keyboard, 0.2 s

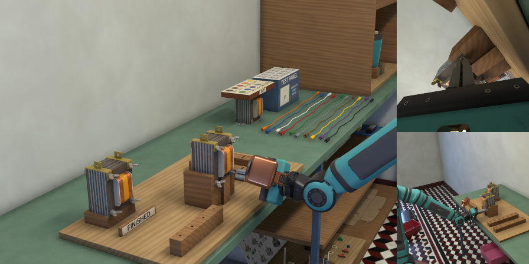R 96 566 1356, -86 0 51, -27 86 -44, 2. Base. Camera 653, -1 31 95, 100 3 0

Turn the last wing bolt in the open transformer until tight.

> k9 j5 x2
